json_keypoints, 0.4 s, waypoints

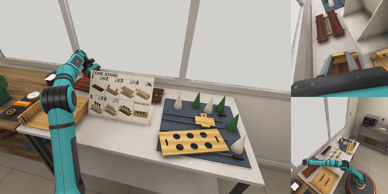R 868 222 109, -8 -74 -66, -99 12 -1, 37. Camera -16 -319 700, 77 18 -61, 24 -97 1
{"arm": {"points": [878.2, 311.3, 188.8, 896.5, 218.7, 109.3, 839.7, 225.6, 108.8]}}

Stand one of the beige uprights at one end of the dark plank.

{"arm": {"points": [879.1, 309.7, 178.2, 890.9, 218.4, 98.1, 847.0, 223.7, 97.8]}}
